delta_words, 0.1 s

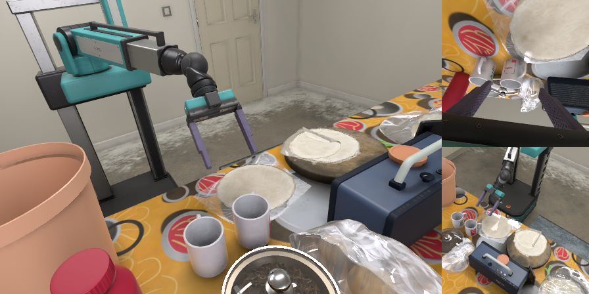R -17 336 538, 27 69 -67, 93 0 37, 109. Camera 1246, -6 50 87, 99 12 0

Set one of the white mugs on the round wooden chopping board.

R right 7 down 18 near 25 tipaway 0
